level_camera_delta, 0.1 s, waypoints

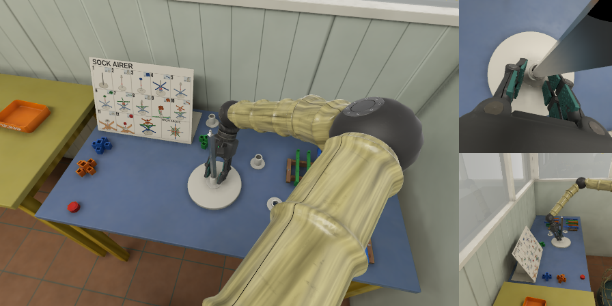R -42 752 460, -24 87 -44, -87 1 50, 41. Camera 1552, 1 80 59, 100 -1 0

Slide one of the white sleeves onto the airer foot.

R501499501499500500504
